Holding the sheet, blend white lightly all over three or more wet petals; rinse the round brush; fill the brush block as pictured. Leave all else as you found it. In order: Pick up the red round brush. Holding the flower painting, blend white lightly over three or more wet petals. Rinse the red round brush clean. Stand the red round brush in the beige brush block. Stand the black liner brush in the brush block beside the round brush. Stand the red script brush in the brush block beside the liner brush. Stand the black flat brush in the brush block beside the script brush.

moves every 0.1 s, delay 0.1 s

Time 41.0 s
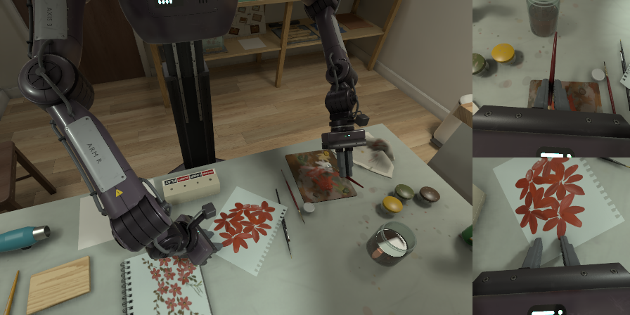C547 R491662325542584533562500422030e423564353 L584646367510571430401500485008e572569487

L499501500
L499501500
L499501499
hold
hold
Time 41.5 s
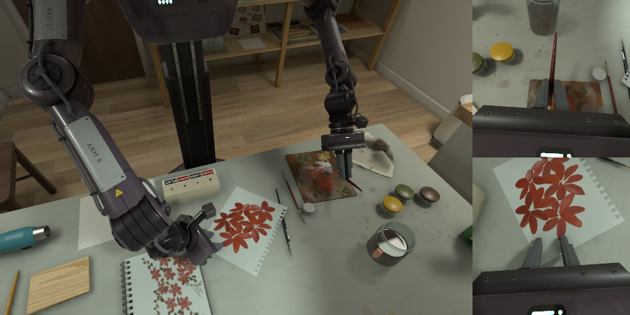C547 R491662325542584533562500422030e423564353 L584648366510571430401500485008e572570486

hold
L495492498
L489484495
L478484489
L468489483e494515492
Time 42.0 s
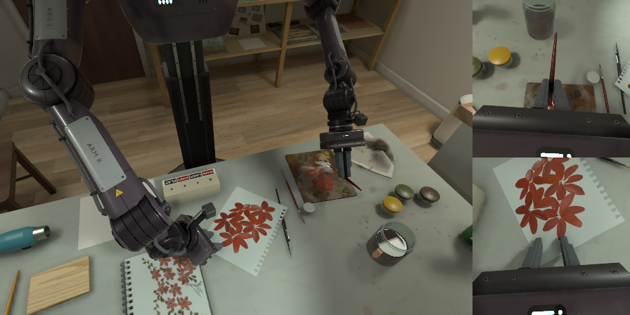C547 R491662325542585533562500422030e423564353 L581644365511571430401500485008e572569486

L461493478499500500500e489523487
L456497476e486525484
L454499476499500500500e483526481
L455499476499500500500e482526479
L455499476e481525477
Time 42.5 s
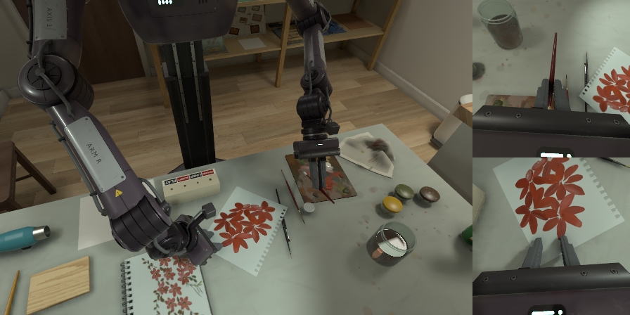C547 R491662325542584533562500422030e423564353 L558641352511570429401500485008e566580479

L454499476499500500500e480524475
L454500476e480522473
L455500476499500500500e480519470
L455499476e487514466
L455499476499500500500e494510461
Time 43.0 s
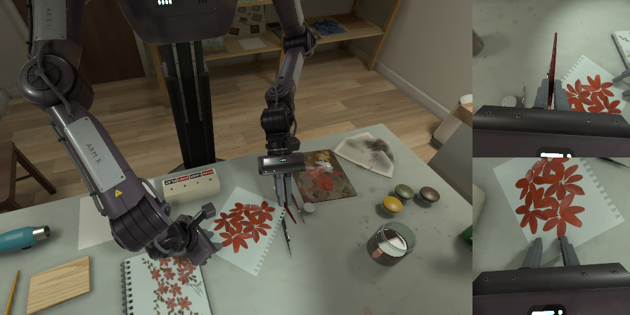C547 R491662325542584533562500422030e423564353 L533641338511569428401500485008e555593465

L458501477e497506458
L462504480499501500500
L469509484e488505471
L476513489500500500500e493502474
L484513492e494500481
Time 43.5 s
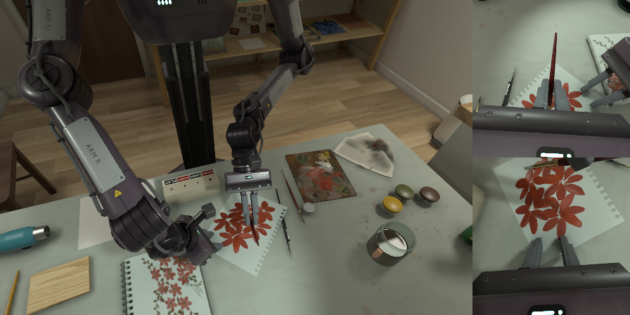C547 R491662325542584533562500422030e423564353 L513644327511568427401500486008e551597445

L490510495
L494505498
hold
hold
L501500501
hold
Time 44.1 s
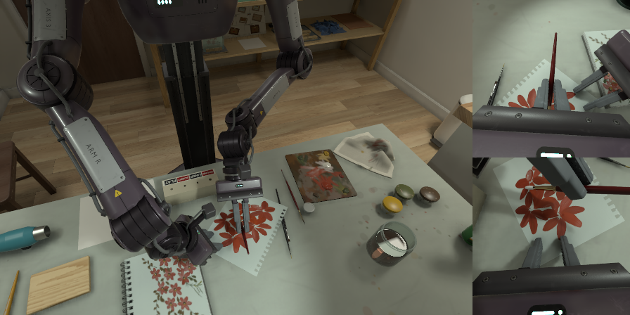C547 R491662325542584533562500422030e423564353 L509648325511568428401500485008e549597440

hold
L501500501
hold
L501500501
hold
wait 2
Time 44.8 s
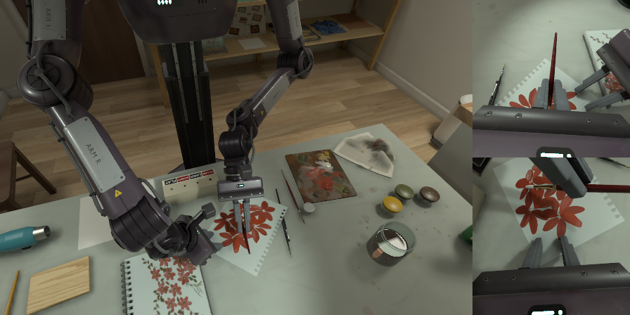C547 R491662325542584533562500422030e423564353 L509648325511568428401500485008e549597440

L498500500
L496500500
L496500500
L496500500
L496500500
L496500500
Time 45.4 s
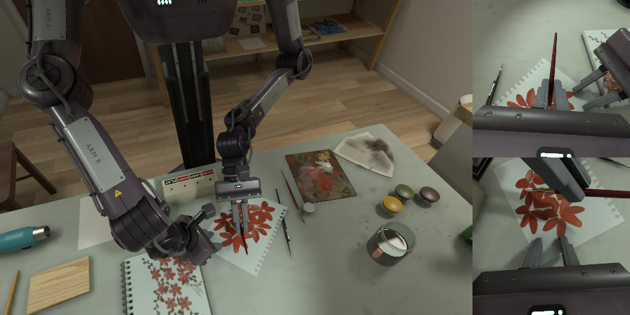C547 R491662325542584533562500422030e423564353 L508649324511568428401500485008e548597439

L495500500
L495500500
L496500500
L497501500
L497501500
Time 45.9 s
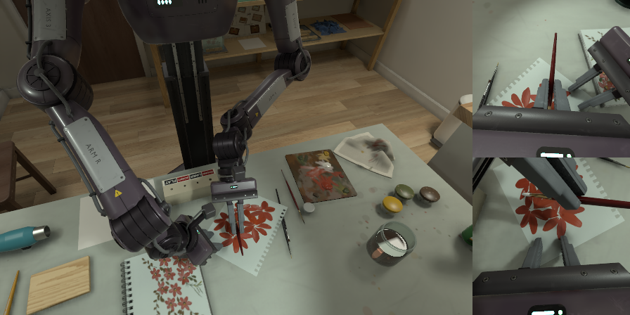C547 R491662325542584533562500422030e423564353 L505649324511568428401500485008e547597438

L497500500500500500509
L499500500
L502500501
L504500502
L504500502
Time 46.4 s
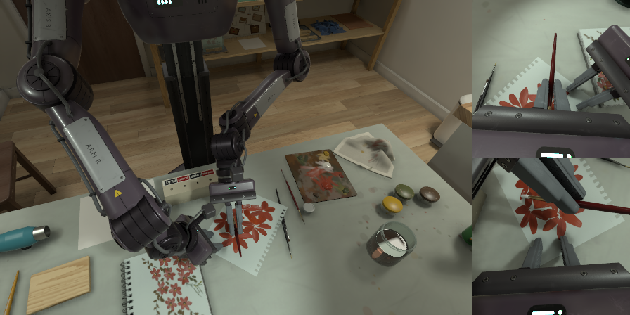C547 R491662325542584534562500422030e423564353 L505650324511568428401500485008e546597438

L505500502
L505500501
L505500501
L505500501
L505500501
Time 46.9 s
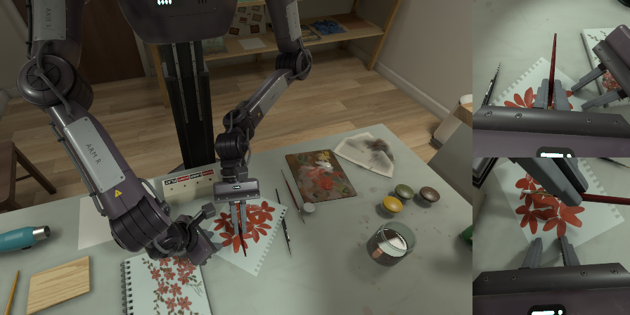C547 R491662325542584533562500422030e423564353 L507650325511568428401500485008e548597439

L505500500
L504500500
L504500500
L500500500
L496500500
